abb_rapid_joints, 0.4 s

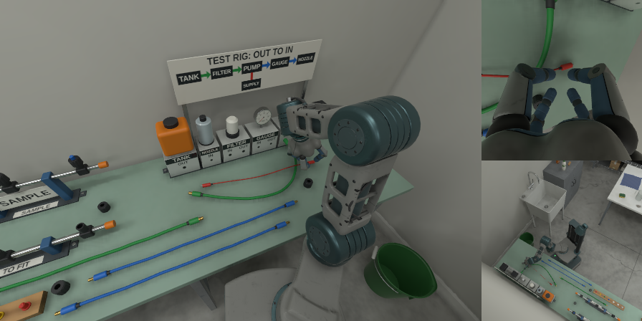R joints 31 -50 5 122 39 45 102, 542 -143 66, 17 -42 -89, -43 -85 32, 38, tips 0 -29 157, 28 0 157, 0 28 157, -28 0 157. Torso joints 503. Base. Head -4 47. Camera 19 158 635, 68 -5 -73, -7 -100 0
MoveAbsJ [30.9,-49.8,5.3,121.6,39.0,44.6,102.4], vmax, fine, tool0;
g_MoveTo 38.0;
Set_thumb [0.0,-28.5,157.4];
Set_index [28.2,0.0,157.1];
Set_middle [0.0,28.5,157.2];
Set_ring [-28.0,0.0,157.4];
Set_torso [503.4];
Set_base [0.0,0.0,0.0];
Set_head [-3.8,47.1];

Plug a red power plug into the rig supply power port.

MoveAbsJ [33.6,-45.3,10.9,116.6,34.2,42.6,100.0], vmax, fine, tool0;
g_MoveTo 36.2;
Set_thumb [0.0,-27.5,157.4];
Set_index [28.2,0.0,158.1];
Set_middle [0.0,27.5,157.2];
Set_ring [-28.1,0.0,157.4];
